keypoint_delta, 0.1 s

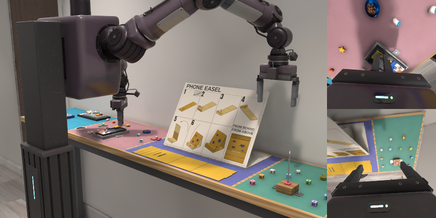R 376 226 1195, 0 100 0, 71 0 -70, 110. L -217 429 1738, 0 100 -1, -18 -1 -98, 10. Base. Camera 1285, 0 20 98, 100 1 0

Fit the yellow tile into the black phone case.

R500500500 L500510500502499509498499490 B500500500
